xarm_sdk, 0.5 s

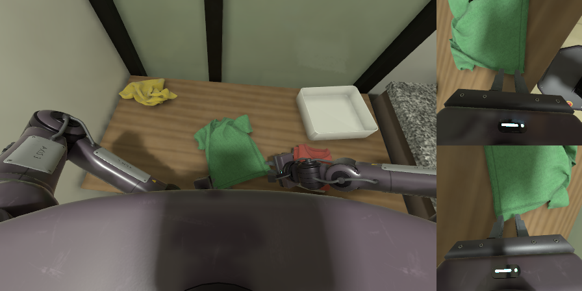R 340 -204 61, 40 27 -87, 84 26 47, 25. L 269 19 62, 52 -20 -83, -85 -26 -46, 22. Base. Head 0 64. Camera 116 -1 721, 44 0 -90, 0 -100 0
right.set_servo_cartesian([339.9, -204.2, 61.1, 151.8, -7.4, 110.9])
right.set_gripper_position(191)
left.set_servo_cartesian([269.4, 18.6, 61.9, -150.9, -17.7, -82.5])
left.set_gripper_position(173)
base.move(0.0, 0.0, 0.0)
head.move(0.1, 64.0)

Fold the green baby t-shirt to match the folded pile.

right.set_servo_cartesian([340.2, -203.0, 71.1, 152.7, -6.7, 111.3])
left.set_servo_cartesian([270.8, 18.3, 72.3, -152.2, -17.3, -80.7])
left.set_gripper_position(204)
base.move(0.0, -0.1, 0.0)
